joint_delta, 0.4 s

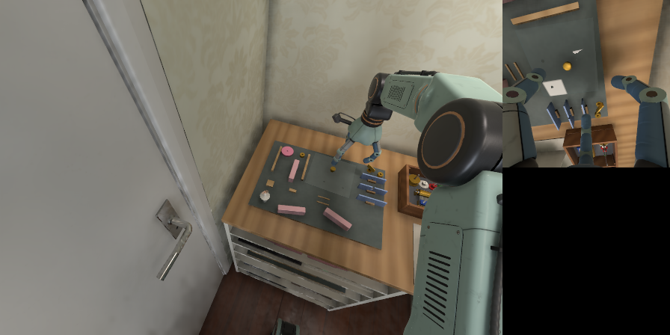R joints -8 47 67 -1 59 50, 610 92 95, 0 0 -100, 76 -65 0, 99, tips 0 -73 147, 44 25 147, -42 24 146. Torso joints 279. Base. Camera 40 236 699, 54 20 -82, 36 -93 0

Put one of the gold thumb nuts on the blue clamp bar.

R528500500505500511489t500500500i489494500m505497500 B500500500
